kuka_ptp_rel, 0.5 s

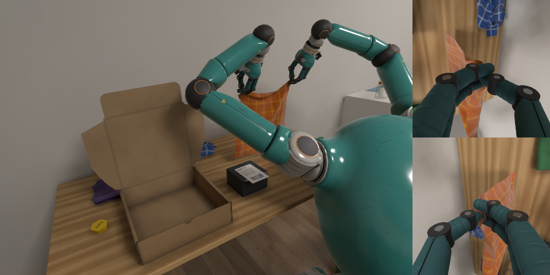R joints 156 58 -72 96 100 -97 -116, 514 -53 1152, 52 10 -85, -83 -15 -53, 0, tips 0 -4 145, 12 -2 146, -12 4 147. L joints 159 81 -74 111 -77 108 74, 466 219 1150, 52 9 -85, 84 14 53, 0, tips 0 4 142, 12 8 141, -12 -1 145. Torso joints 324. Base. Camera -398 628 1362, 89 -25 -39, -30 -95 -9

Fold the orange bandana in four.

R: PTP_REL {A1 -0.76, A2 1.31, A3 0.85, A4 5.55, A5 0.72, A6 0.29, A7 3.71}
L: PTP_REL {A1 -0.39, A2 3.23, A3 1.11, A4 5.66, A5 1.85, A6 -0.27, A7 2.67}
